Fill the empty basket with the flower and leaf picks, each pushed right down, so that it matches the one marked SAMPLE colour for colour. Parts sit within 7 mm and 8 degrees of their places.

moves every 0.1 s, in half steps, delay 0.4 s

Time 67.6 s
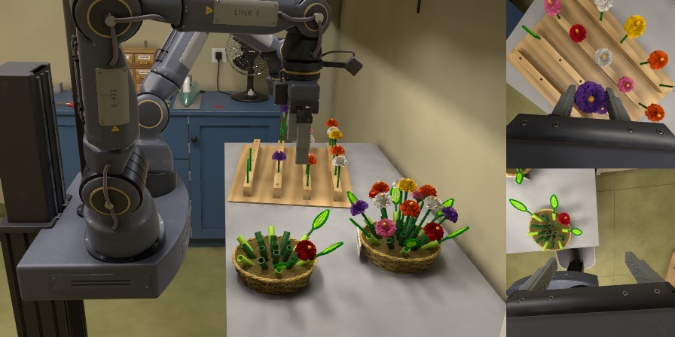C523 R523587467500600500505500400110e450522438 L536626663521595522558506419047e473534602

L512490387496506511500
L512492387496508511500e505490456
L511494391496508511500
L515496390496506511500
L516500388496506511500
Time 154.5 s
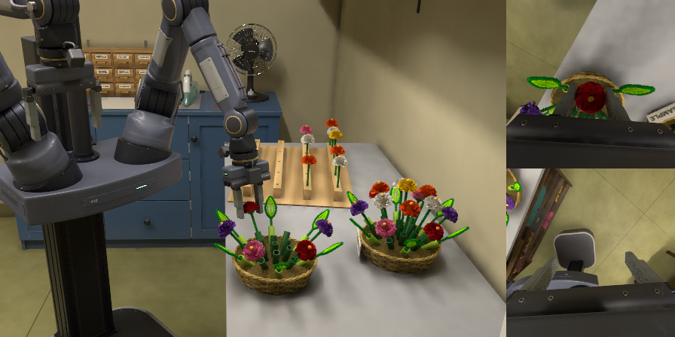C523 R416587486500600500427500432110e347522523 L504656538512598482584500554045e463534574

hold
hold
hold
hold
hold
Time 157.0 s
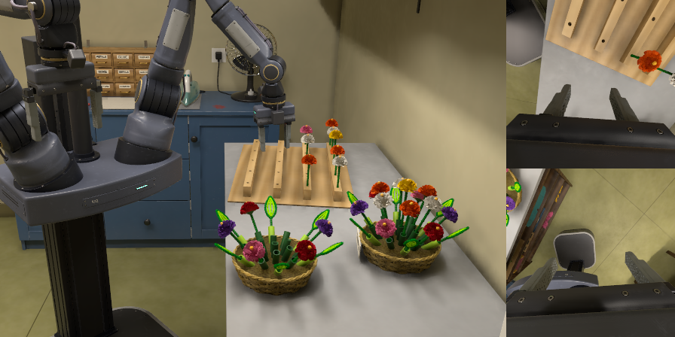C523 R416587486500600500427500432110e347523523 L524637612506600503597493521062e465522616

L531500606513518501500
L532500608514518499500
L529500606514516499500
L529502606513516501500
L531504606513518501500
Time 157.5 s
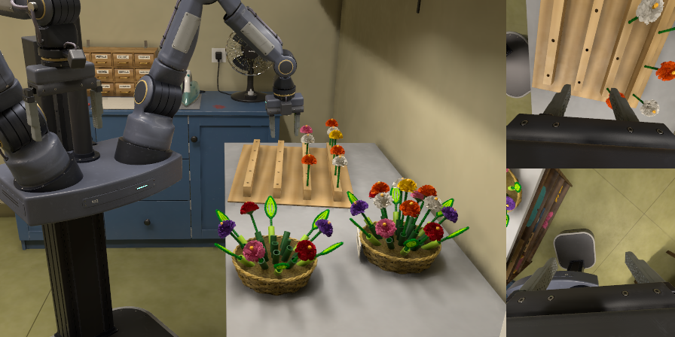C523 R416587486500600500427500432110e347523523 L533636641506599514600493505062e473526618

L531504604512518499500
L530506608512518499500
L529508606512516499500
L531510606515516501500
L531512606515518501500
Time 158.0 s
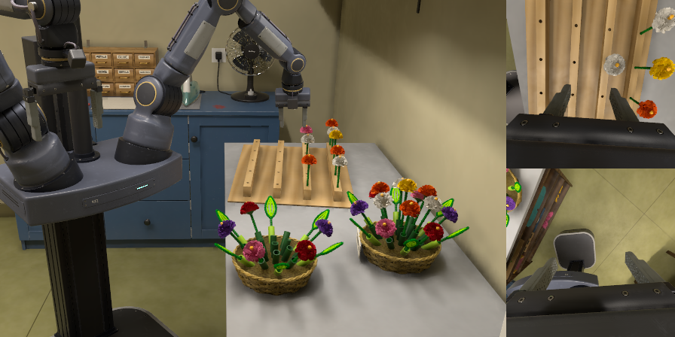C523 R416587486500600500427500432110e347523523 L541638670509597525599494488062e485533622

L531514602512516499500
L531518602510514500500
L530526598508510500500
L526532592506508499500
L519534569
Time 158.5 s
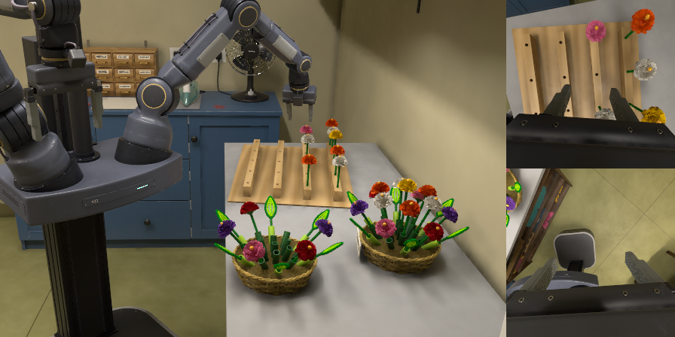C523 R416587486500600500427500432110e347523523 L550641699512593534596498472062e496544633

L511532543502502498500
L506520519
hold
hold
hold
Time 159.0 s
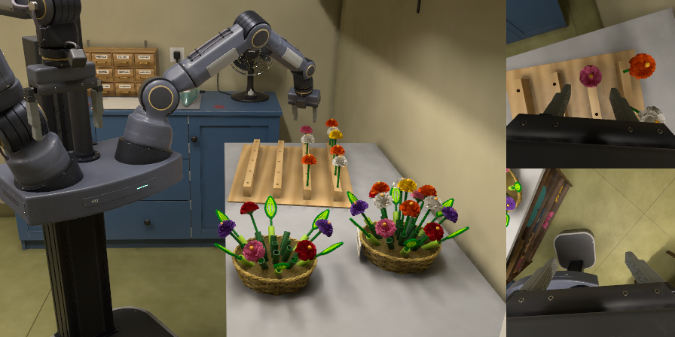C523 R416587486500600500427500432110e347523523 L557650720514592537594500466062e504559646

L498498500
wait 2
L496496499
hold
L498498498
hold
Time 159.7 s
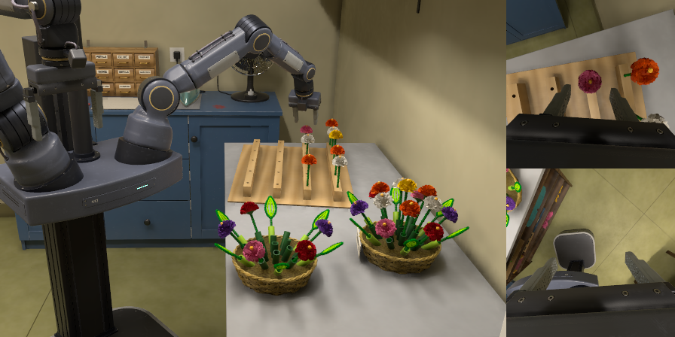C523 R416587486500600500427500432110e347523523 L557651721514592537594499466062e504560646

hold
L500512508502500500500
L502530518
L503544522
L505546523
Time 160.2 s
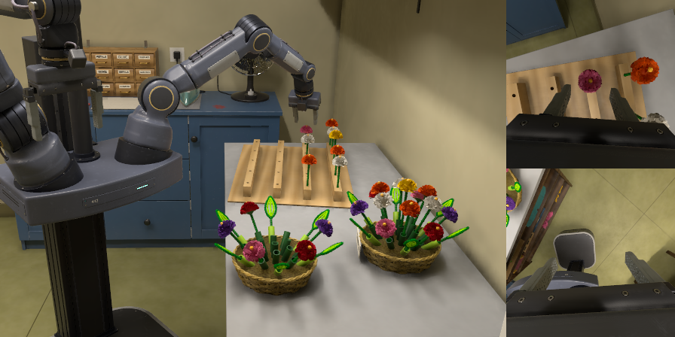C523 R416587486500600500427500432110e347523523 L557651720514592537594499466062e504560646

L504540518
L503530514
L500514508
hold
hold
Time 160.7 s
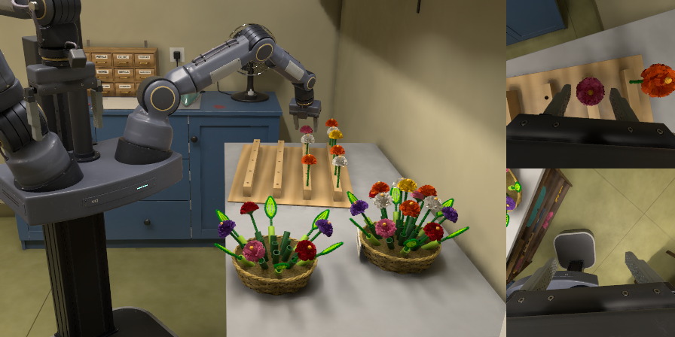C523 R416587486500600500427500432110e347523523 L559662726514591538594500466062e507570651

L498498500500500500460
L498498500500500500460
L498498500500500500460
L498496498500500500460
L498498498500500500490
L498498500500500500490
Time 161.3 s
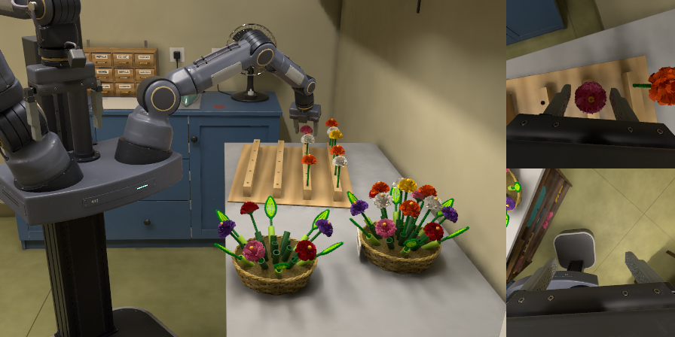C523 R416587486500600500427500432110e347523523 L559664727514591538594500466062e507572652

L498498500500500500490
hold
hold
hold
hold
hold
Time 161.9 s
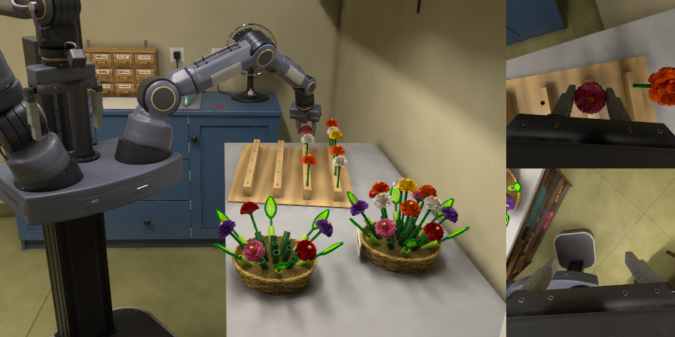C523 R416587486500600500427500432110e347523523 L559664727514591538594500466047e507572652

L498474500
L498450498
L497426497
L498410492
L500406471498500500500
L503410446
L505424427497498503500
L507436412493498506500
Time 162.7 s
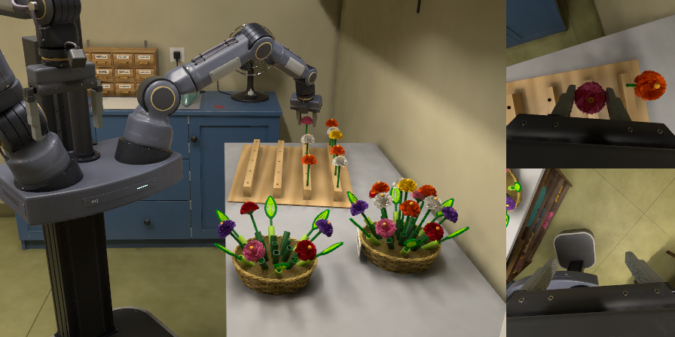C523 R416587486500600500427500432110e347523523 L559650726514591538594500466047e505564649

L509446402491498506500
L508454398489498506500
L505464394489496506500
L507468390489496506500
L505474390489498506500
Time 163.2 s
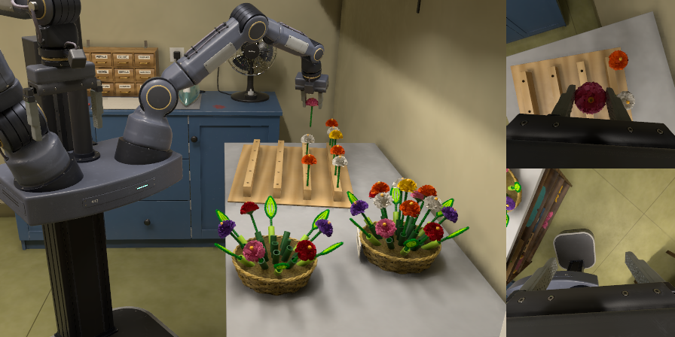C523 R416587486500600500427500432110e347523523 L561631708512593535594501466047e500551639

L502476389489498506500
L498480390489498506500
L496482388489498506500
L494486391489498506500
L492488389489498506500
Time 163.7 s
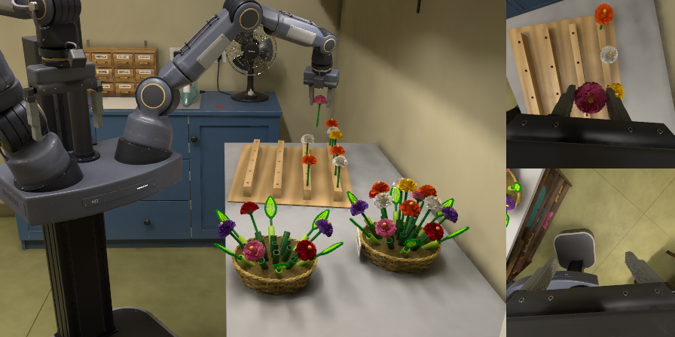C523 R416587486500600500427500432110e347523523 L564623679506596526595503468047e496543628

L489492386489498506500
L485494387489496506500
L482496389489496506500
L480500390489498506500
L478502388489498506500
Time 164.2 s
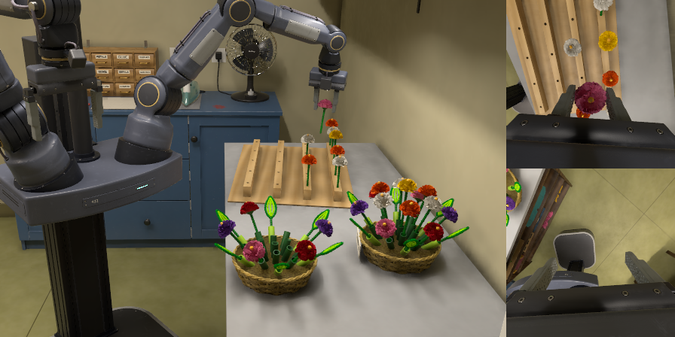C523 R416587486500600500427500432110e347523523 L563619645499599516595506470047e491537617

L474504391489498506500
L472506390489498506500
L470508392489498506500
L468512392489498506500
L465514395489498506500
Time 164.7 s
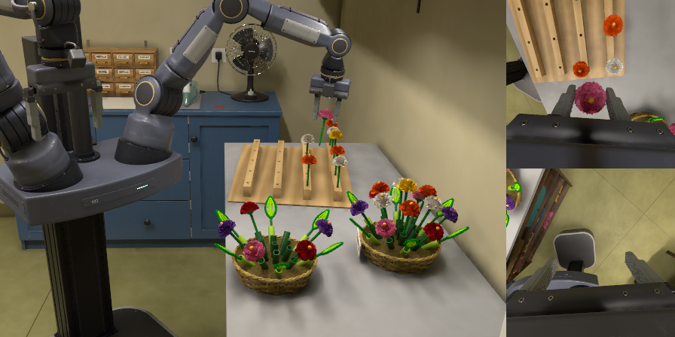C523 R416587486500600500427500432110e347523523 L558620615493600507596509472047e488535610

L465518395489496506500
L463520396489496506500
L463526398489498505500
L464530399489498505500
L462538402491498504500
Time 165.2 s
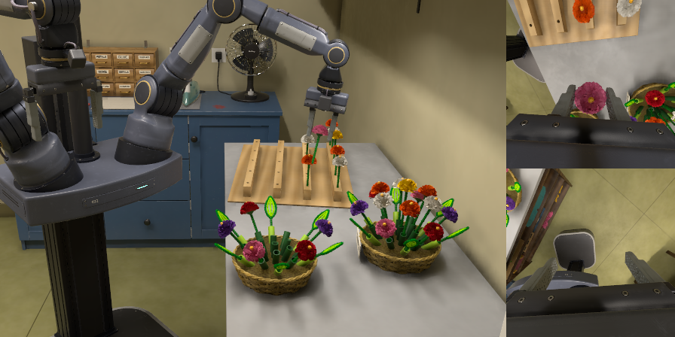C523 R416587486500600500427500432110e347523523 L549623586486599497596512473047e486535602

L462544410493498504500
L464556418493500504500
L467566432495500503500
L475560450
L480546465
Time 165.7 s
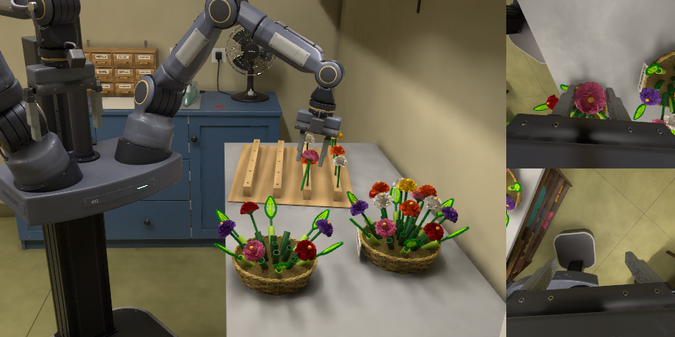C523 R416587486500600500427500432110e347523523 L539633558482598488596515474047e487538593

L490524484
L495508497
hold
hold
hold
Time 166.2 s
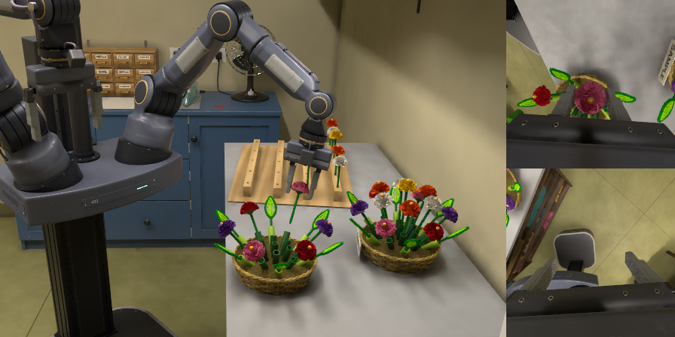C523 R416587486500600500427500432110e347523523 L534647546480597486595516474047e489544584

hold
L497504497498500498500
L494510491
L491518488
L490524484
L488528482
L490526482
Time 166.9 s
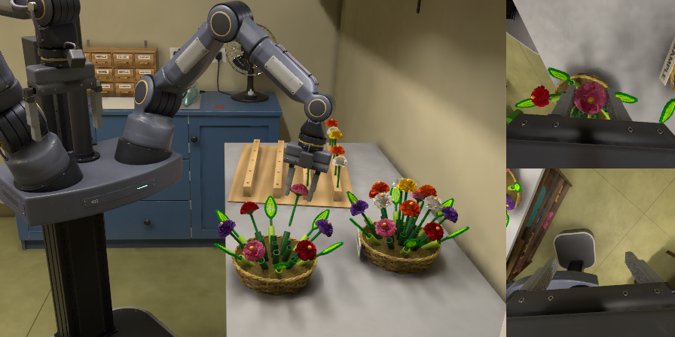C523 R416587486500600500427500432110e347523523 L533648545481597485595515474047e489545584

L490524484
L491518488
L494510493
hold
L498504498
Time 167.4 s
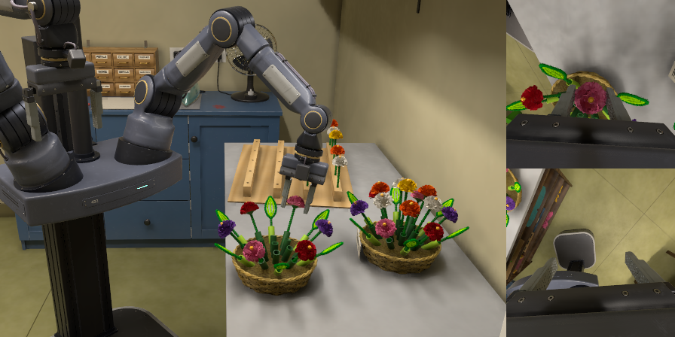C523 R416587486500600500427500432110e347523523 L531655540481597485595515474047e490548580

hold
L498504498500500500515
hold
hold
hold
hold
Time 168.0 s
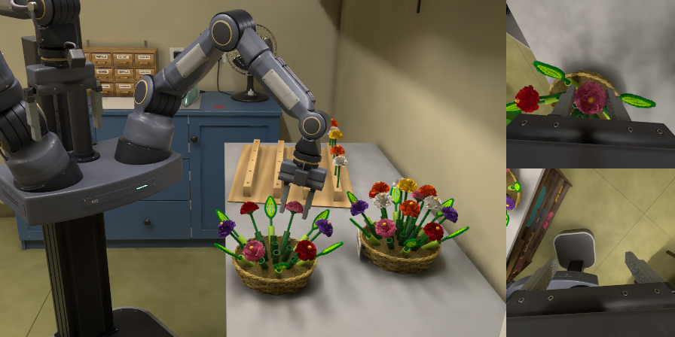C523 R416587486500600500427500432110e347523523 L531656539481597485595515474047e491549579

hold
hold
hold
hold
hold
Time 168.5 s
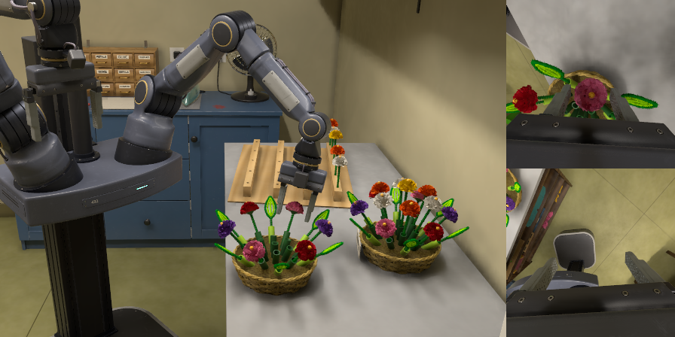C523 R416587486500600500427500432110e347523523 L530657539481597485595515474062e491549579

hold
L498498502
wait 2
L503476505
L507452513
L515434530500498498500
L519426551503498497500
L521438577507498496500
L524456599513496493500
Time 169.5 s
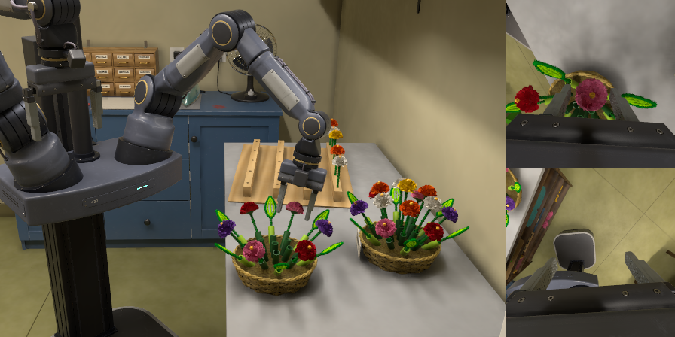C523 R416587486500600500427500432110e347523523 L531655539481597485595515474062e490548580

L524472609517494492500
L523478614516492490500
L521486612516494490500
L521488612516494490500
L521492616516494490500
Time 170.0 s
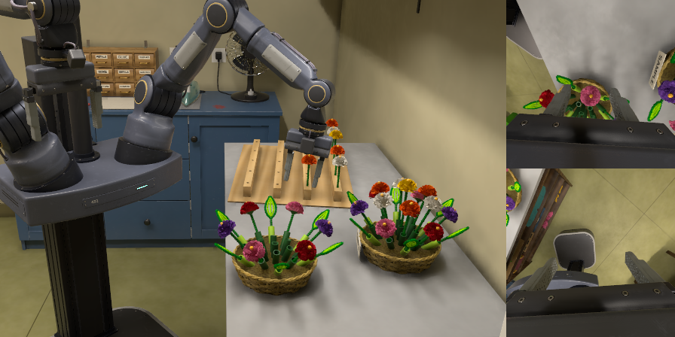C523 R416587486500600500427500432110e347523523 L536640556485598490596513477062e486539590

L521496616516494490500
L521500616518494490500
L519504613519494492500
L518512609515494493500
L516520603512494491500
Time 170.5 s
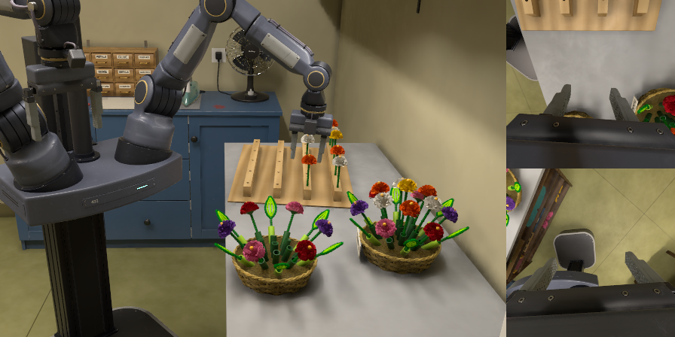C523 R416587486500600500427500432110e347523523 L543636590495600505599506485062e482533600

L513528579509496494500
L508530554505498497500
L503518524
hold
hold
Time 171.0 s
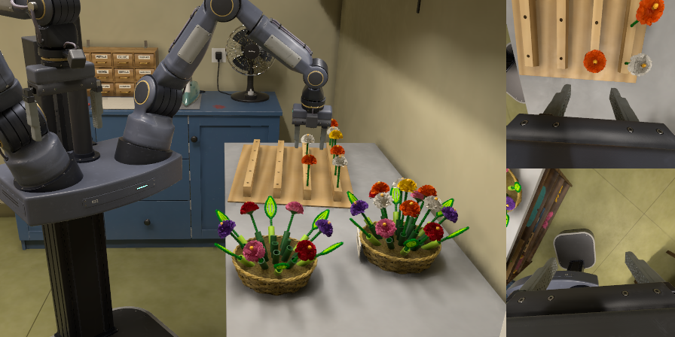C523 R416587486500600500427500432110e347523523 L548639619502598519600500491062e486535604

hold
hold
hold
hold
L498500498
hold
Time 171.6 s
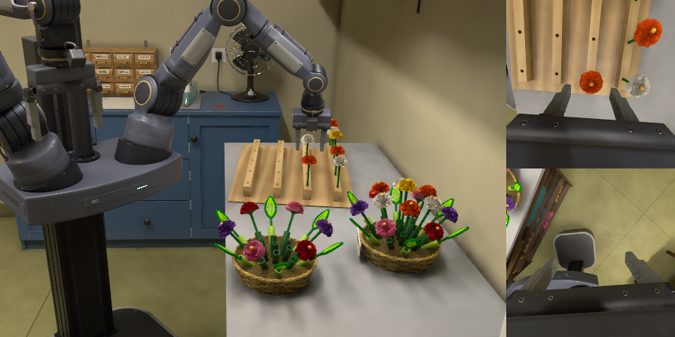C523 R416587486500600500427500432110e347523523 L549643623502598520600500491062e488536604

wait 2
L499516504
L500536510
L501550512
L501552512
L498544511
L498534509
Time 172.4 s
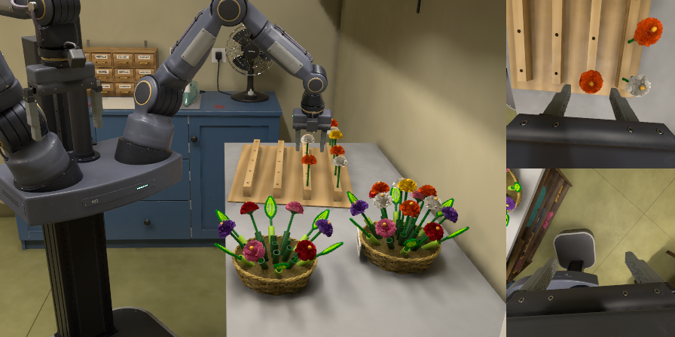C523 R416587486500600500427500432110e347523523 L549646623502598520600500491062e490538604

L499518504
L498504502
hold
L498498500502500500460
L498498500502500500460
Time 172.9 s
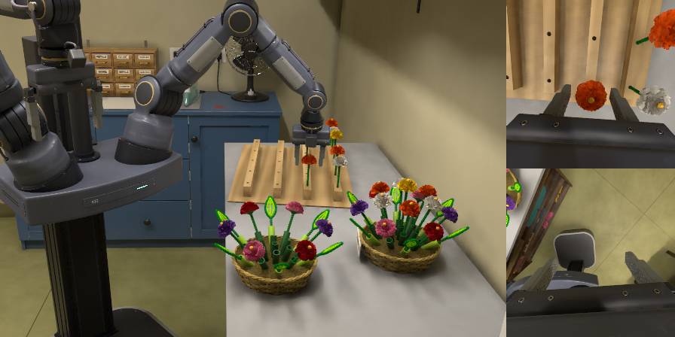C523 R416587486500600500427500432110e347523523 L550658626502598520600500491062e496544603

L498498500500500500460
hold
hold
L498498500500500500460
L498498500500500500490
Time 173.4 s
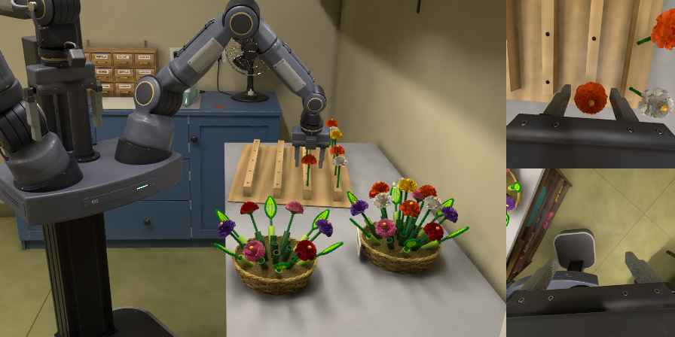C523 R416587486500600500427500432110e347523523 L550658626502598521600500491062e496544602

L498498500500502500490
L498498500500502500490
L498498500500500500500
hold
hold
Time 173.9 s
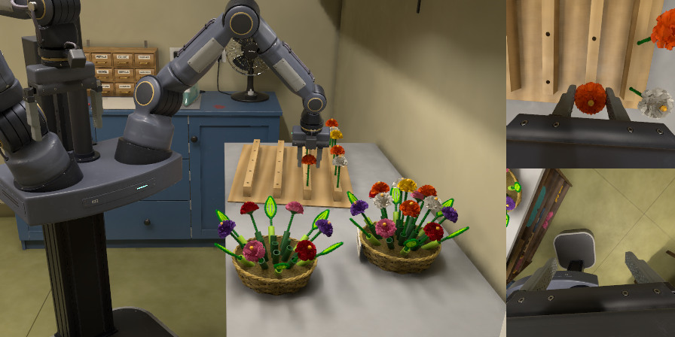C523 R416587486500600500427500432110e347523523 L550658626502598521600500491046e496544602

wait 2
L498478500
L498454500
L498430498
L495420489
L493422461498504500500
L491430430497510503500
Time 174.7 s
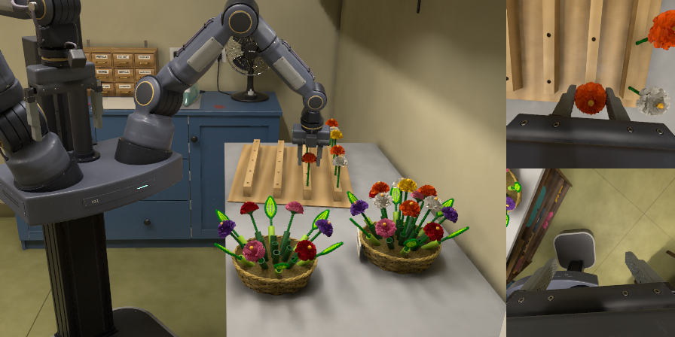C523 R416587486500600500427500432110e347523523 L550653626502598521600500491046e493541603

L489438410495518505500
L490450406493524506500
L490456406491526506500
L491458402491526504500
L489462402491526504500
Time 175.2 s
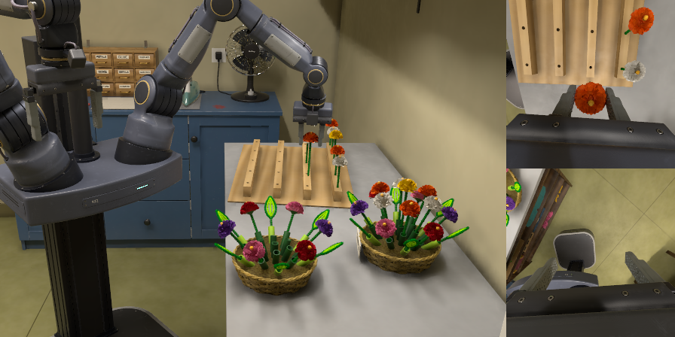C523 R416587486500600500427500432110e347523523 L548634612502598518599501483046e482532604

L488464400491528506500
L490466398491528506500
L491470393491526506500
L489474396491526506500
L489474396491528506500
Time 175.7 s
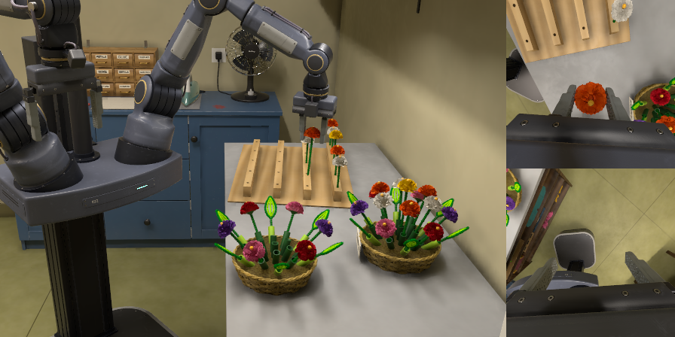C523 R416587486500600500427500432110e347523523 L546623586501599510591503459046e478530601

L489476396491526504500
L487480396491526504500
L487486396489526506500
L487494396489526506500
L485520411491524504500
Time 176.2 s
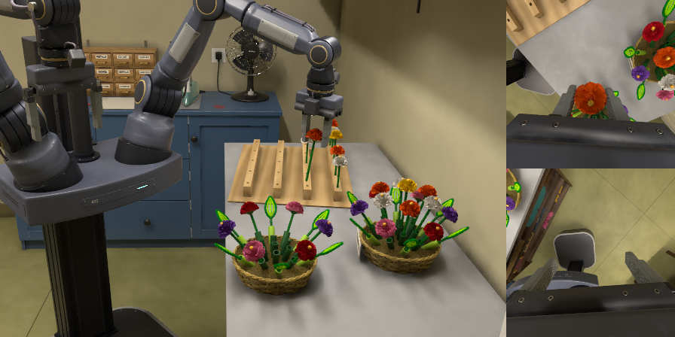C523 R416587486500600500427500432110e347523523 L544616559497600503579504439046e479533594

L478546427493524504500
L475572452493520504500
L478584474492514502500
L481576488496508501500
L484556493498504500500
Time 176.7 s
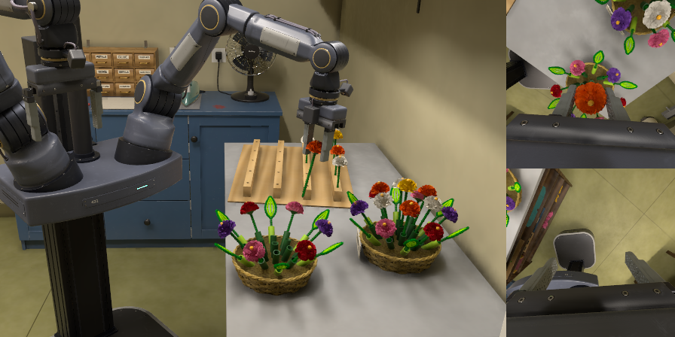C523 R416587486500600500427500432110e347523523 L540619531492600496560502420046e484543580

L489526498
hold
L498498502500500500500
hold
L500500502
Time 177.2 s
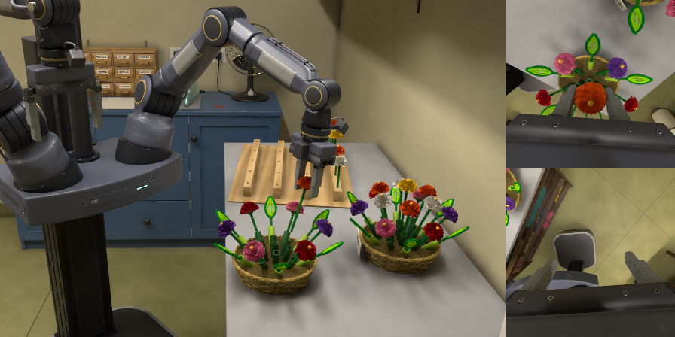C523 R416587486500600500427500432110e347523523 L535636526490599494554500416046e486547577

L498508500
L496520501
L493528497
L491530496
L489530496
L489532496
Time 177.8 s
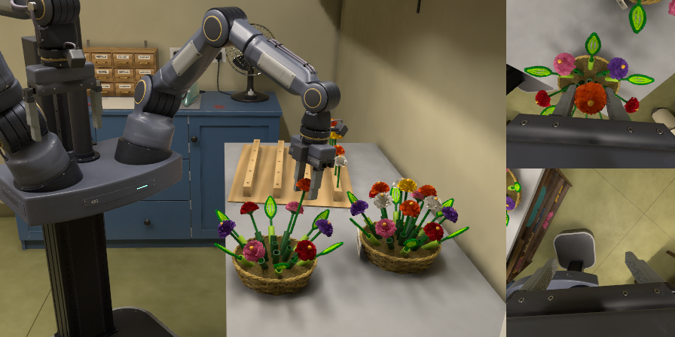C523 R416587486500600500427500432110e347523523 L535637526490599494554500416046e486547576

L489528496
L491522496
L496512499
hold
hold
